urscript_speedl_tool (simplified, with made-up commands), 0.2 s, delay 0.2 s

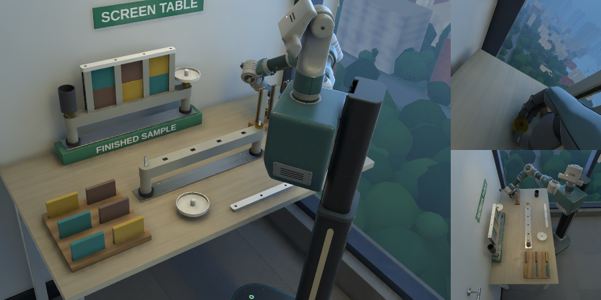R 254 1057 1782, 0 100 0, 93 0 37, 21, tips 15 27 124, 24 65 126, 6 62 125, -10 40 61, -21 39 56. Base. Camera 1073, 4 58 81, 100 -7 0

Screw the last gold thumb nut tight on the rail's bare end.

speedl(in_tool([0.000, 0.000, 0.000, 0.00, 0.00, 0.00]), a=5)
rq_move(239)
set_thumb([0.000, 0.000, 0.000])
set_index([0.000, 0.000, 0.000])
set_middle([0.000, 0.000, 0.000])
set_ring([0.000, 0.000, 0.000])
set_little([0.000, 0.000, 0.000])
set_base([0.000, 0.000, 0.00])
